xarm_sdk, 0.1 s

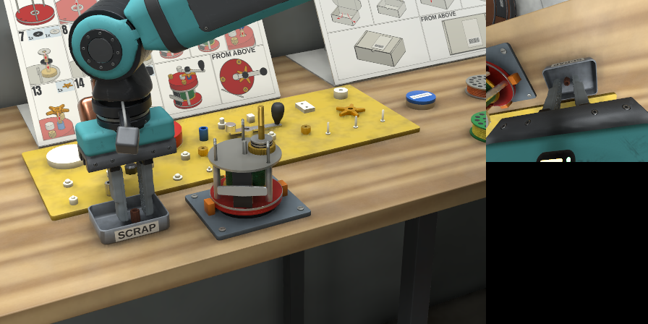R 658 427 25, 0 -1 -100, 32 95 -1, 22. Base. Camera -62 898 515, 66 -60 -45, -69 -73 -3
arm.set_servo_cartesian([657.5, 427.1, 25.2, -179.6, 0.0, 161.1])
arm.set_gripper_position(170)
base.move(0.0, 0.0, 0.0)

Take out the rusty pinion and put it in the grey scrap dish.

arm.set_servo_cartesian([657.9, 426.8, 25.3, -179.6, 0.0, 161.2])
base.move(0.1, -0.1, 0.0)
